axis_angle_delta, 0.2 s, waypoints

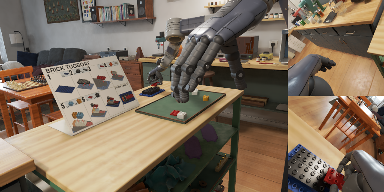R 311 -745 39, 0 0 -100, 63 -78 0, 16, tips 17 26 107, 17 68 107, 6 45 63, -10 42 56, -22 42 51. L 535 283 296, 0 0 -100, -100 0 0, 96, tips 15 12 123, 21 -106 124, 4 -106 125, -13 -107 122, -28 -104 102. Base. Camera 731 606 396, -23 -93 -29, -96 26 -6

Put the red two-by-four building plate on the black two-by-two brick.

right position: 0.1 0.0 0.0; gripper: 0.1; thumb: 0.0 0.5 -0.2; index: 0.1 -0.4 -0.2; middle: 0.0 -0.1 0.1; ring: 0.0 0.0 0.0; little: 0.1 -0.1 0.0
left position: 0.0 0.1 0.0; rotation: -0.66 -0.75 0.01 0.1
base: 0.0 0.0 0.0
